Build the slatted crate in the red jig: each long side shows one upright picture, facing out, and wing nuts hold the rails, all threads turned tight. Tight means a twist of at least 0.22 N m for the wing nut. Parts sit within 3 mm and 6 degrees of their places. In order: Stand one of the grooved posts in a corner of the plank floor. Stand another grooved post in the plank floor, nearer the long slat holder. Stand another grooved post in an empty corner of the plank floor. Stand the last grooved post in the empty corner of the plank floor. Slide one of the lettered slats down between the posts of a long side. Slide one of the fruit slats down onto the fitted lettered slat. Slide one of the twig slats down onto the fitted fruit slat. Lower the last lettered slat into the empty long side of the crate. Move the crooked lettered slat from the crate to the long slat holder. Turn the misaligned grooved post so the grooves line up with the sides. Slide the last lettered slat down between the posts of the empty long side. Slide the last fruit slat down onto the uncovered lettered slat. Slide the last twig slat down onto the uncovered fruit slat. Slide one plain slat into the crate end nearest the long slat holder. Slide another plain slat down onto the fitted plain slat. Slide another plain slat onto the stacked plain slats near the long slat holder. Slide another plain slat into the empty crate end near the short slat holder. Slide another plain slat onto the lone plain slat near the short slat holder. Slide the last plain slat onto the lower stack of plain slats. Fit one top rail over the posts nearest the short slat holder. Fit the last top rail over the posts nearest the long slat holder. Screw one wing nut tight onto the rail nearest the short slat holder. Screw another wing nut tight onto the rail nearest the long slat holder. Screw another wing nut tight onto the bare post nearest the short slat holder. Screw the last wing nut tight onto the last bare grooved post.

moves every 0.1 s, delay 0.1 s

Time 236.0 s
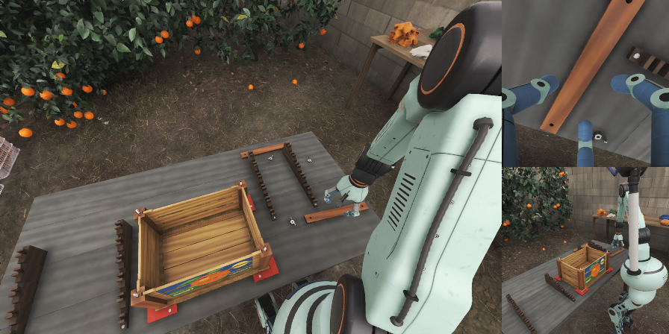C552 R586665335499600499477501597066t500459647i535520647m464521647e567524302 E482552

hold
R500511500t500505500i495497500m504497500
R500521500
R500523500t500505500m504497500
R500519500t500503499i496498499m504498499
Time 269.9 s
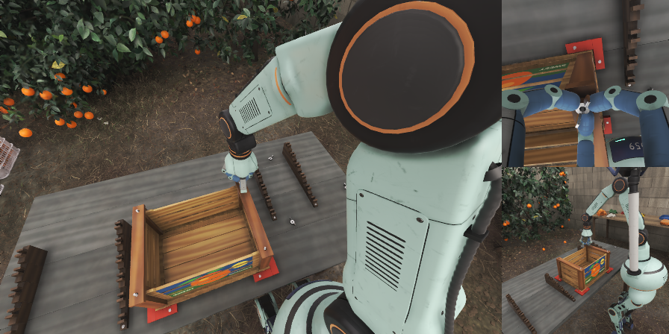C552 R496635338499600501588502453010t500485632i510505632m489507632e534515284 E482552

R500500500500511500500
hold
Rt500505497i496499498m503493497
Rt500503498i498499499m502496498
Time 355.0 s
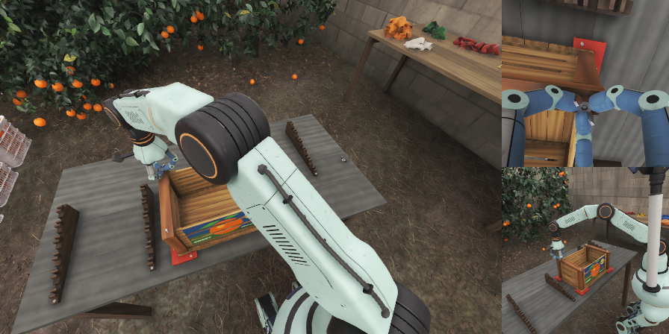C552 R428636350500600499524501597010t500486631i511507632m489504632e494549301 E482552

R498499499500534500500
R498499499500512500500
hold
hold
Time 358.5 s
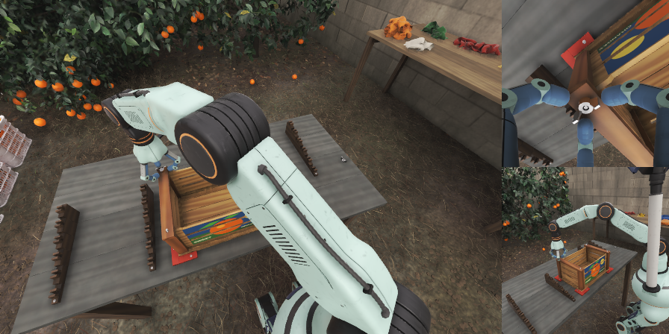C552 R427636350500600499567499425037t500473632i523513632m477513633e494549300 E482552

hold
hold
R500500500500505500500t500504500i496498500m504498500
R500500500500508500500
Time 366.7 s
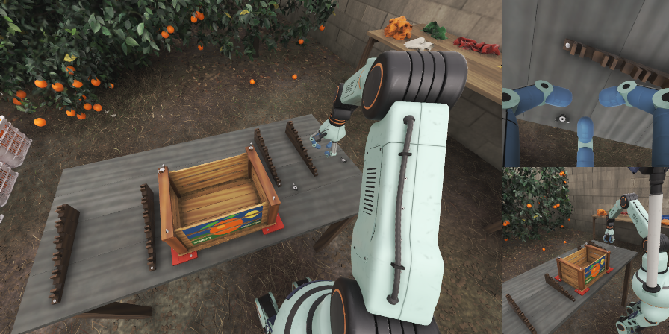C552 R583654392499600499488501599032t500476633i521512633m479512633e565543322 E482552

R555525512501503499500
R549525511500503499500
R542526510
R524524506501501500500
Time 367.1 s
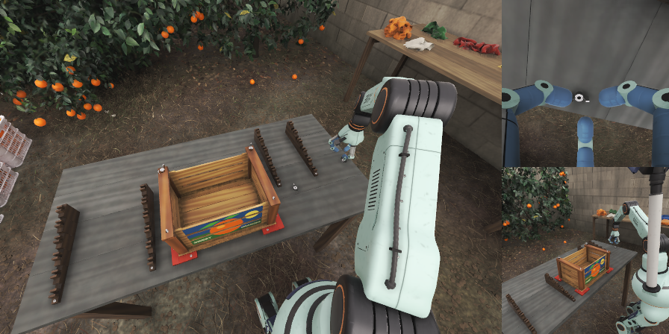C552 R608666398499600499493501600032t500476633i521512633m479512633e581562330 E482552

R508520502501501500500
R500511500
R499504500
hold
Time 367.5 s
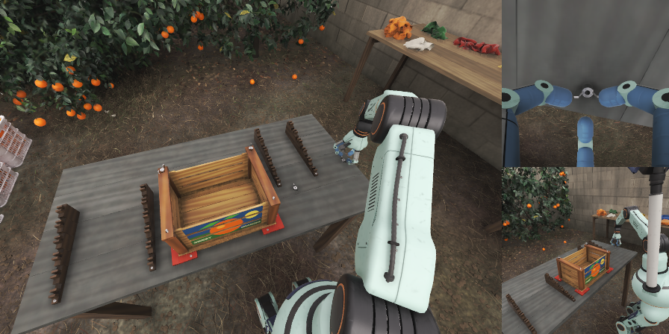C552 R612673399499600499494501600032t500476633i521512633m479512633e583566331 E482552

hold
R500506501500500499500
R500512502
R499514502
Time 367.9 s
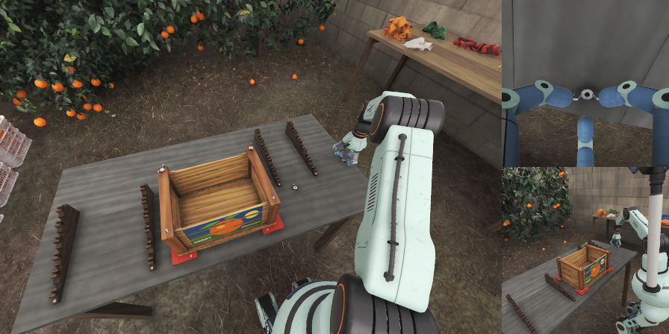C552 R612676399500600499494501600032t500476633i521512633m479512633e583568332 E482552

R499512502
R500510501
R500509500
R500506500
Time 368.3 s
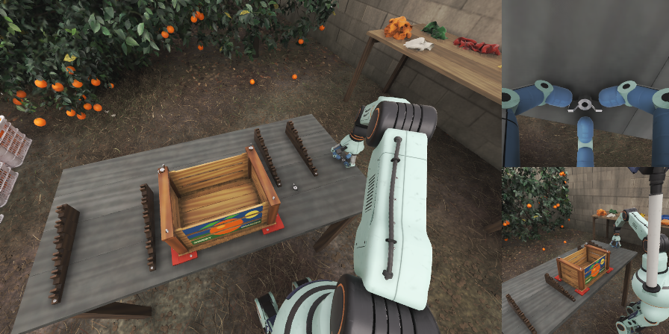C552 R612680400500600499494501600032t500476633i521512633m479512633e583571333 E482552

hold
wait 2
Rt500506500i496497500m505497500
hold
Ri496497500
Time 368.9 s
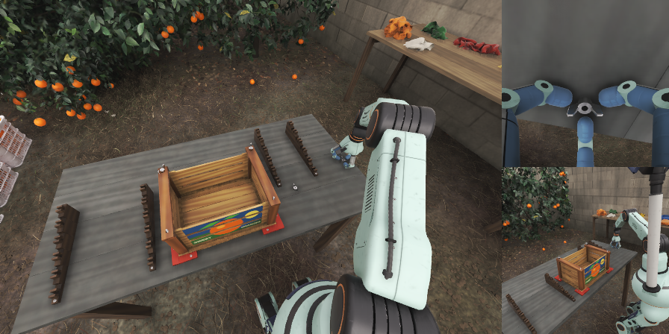C552 R612681400500600499494501600028t500479633i519511633m481511633e583572333 E482552

Rt500504500i495498500m505497499
Rt500503500i495498500m505497500
Rt500503500i495498500m505497500
Rt500504500i496497500m504497500
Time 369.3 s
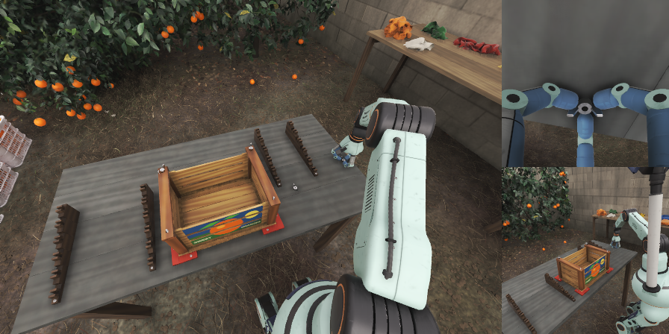C552 R612681400500600499494501600016t500484633i514508633m486508633e583572333 E482552

Rt500504500i500499500m500500499
Rt500505499
Rt500500499i498500499m502499499
Rt500501498i495498497m506496497
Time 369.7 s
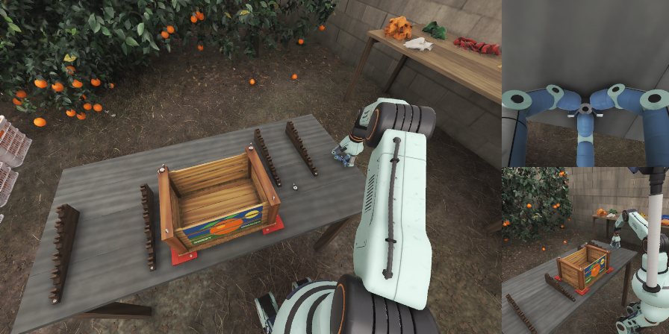C552 R612681400500600499494500600013t500487633i513507633m486508633e583572333 E482552

Rt500502497i492496495m508495495
Rt500505497i491496494m509495494
Ri492497495
Rt500504498
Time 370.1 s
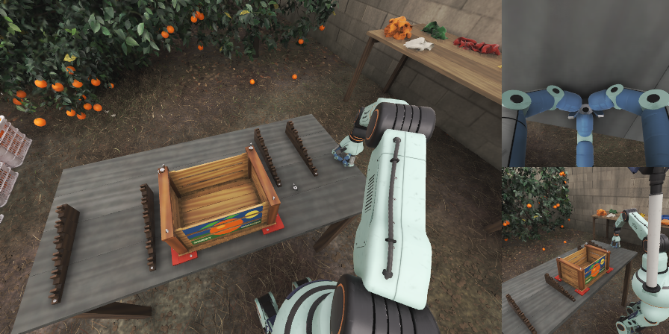C552 R612681400500600499494501600010t500487632i512505632m488506632e583572333 E482552

hold
hold
R496490496500496500500
R489481491500489500500
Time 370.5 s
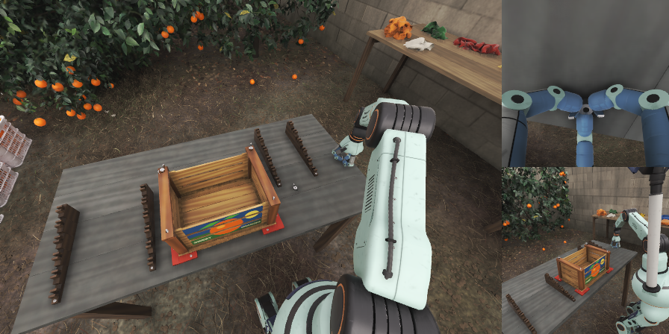C552 R612681399500600499493501600010t500488632i512506632m488506632e583570332 E482552

R476477481500476500500
R465478472500464500500
R459477467500458500500
R457476465499456500500
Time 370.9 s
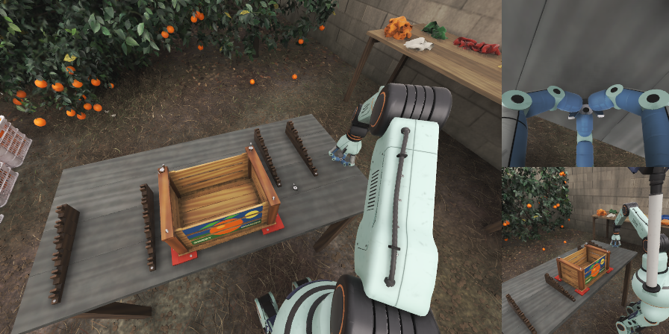C552 R601671390500600500454500589010t500488632i512506632m488506632e574551326 E482552

R457476464499455500500
R456477464499455500500
R456477465499455500500
R456476465499455500500
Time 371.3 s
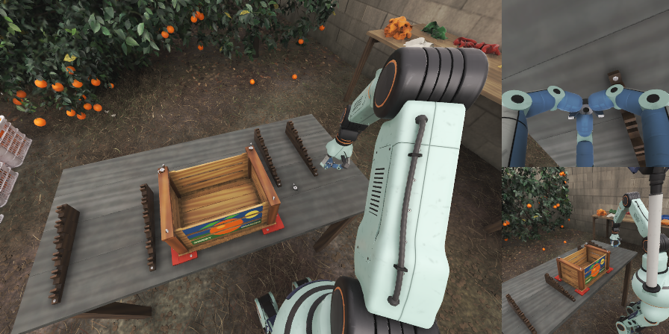C552 R582661374500600501409500540010t500488632i512506632m488506632e563534314 E482552

R456476464499455500500
R457476465499455500500
R456476465498455500500
R456477465498455500500
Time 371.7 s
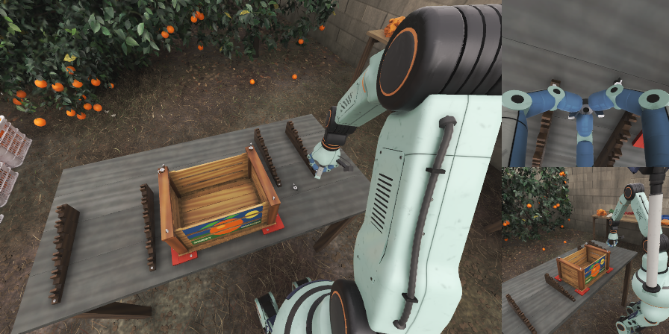C552 R563650359501600501403501474010t500488632i512506632m488506632e553521300 E482552

R456477465499455500500i491498495m509497495
R456476465499455501500
R455475464499455501500
R456476464499455500500
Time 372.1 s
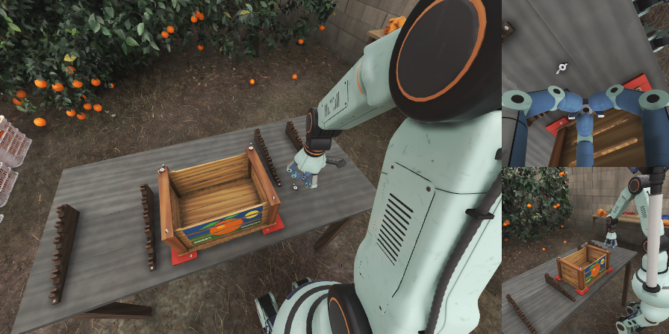C552 R547641345501600500435501424010t500488632i512506632m488506632e548514287 E482552

R457477466499456500500
R459478468499458501500
R466482473499466501500
R474488479499474500500
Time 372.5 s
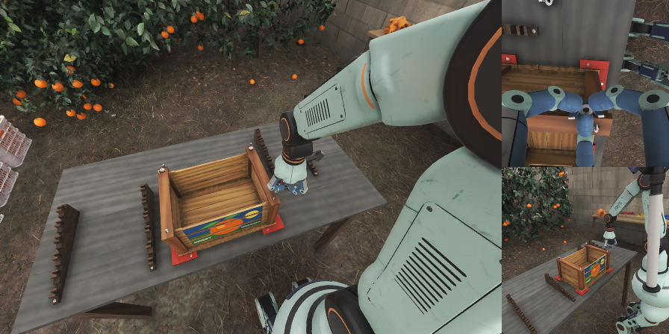C552 R529631330501600501495501400010t500488632i512506632m488507632e546508270 E482552

R484498489499485500500
R493506496499494501500
R498506500
hold
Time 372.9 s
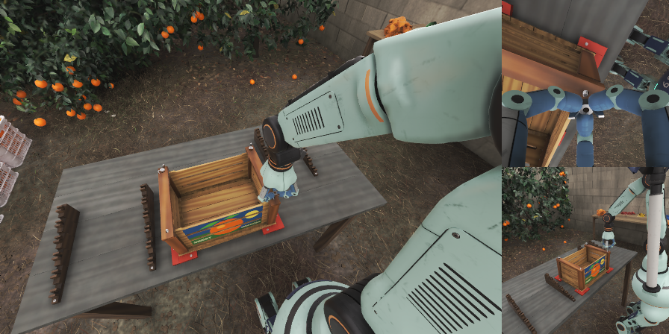C552 R521630324501600500521500402010t500488632i512506632m488507632e547508266 E482552

R500500500
hold
R500501500
R501504501499500500500
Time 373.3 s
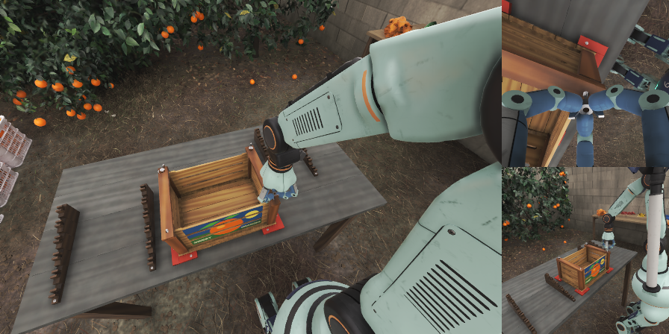C552 R521630324500600500520500402010t500488632i512506632m488507632e547508266 E482552

R501508501
R500508501499499501500
R500506501
R501505500500500500500t500502499i491498495
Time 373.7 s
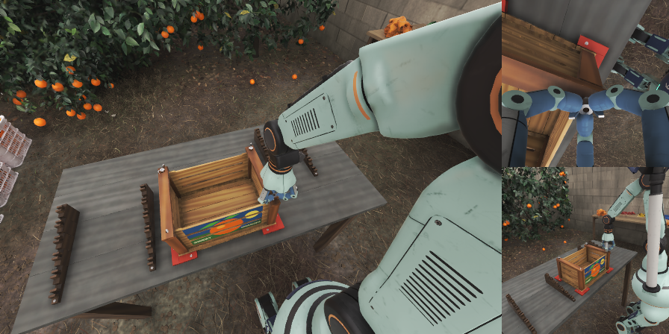C552 R521634324499600498521498402010t500488632i512506632m488507632e545509269 E482552

R500505500
hold
hold
hold
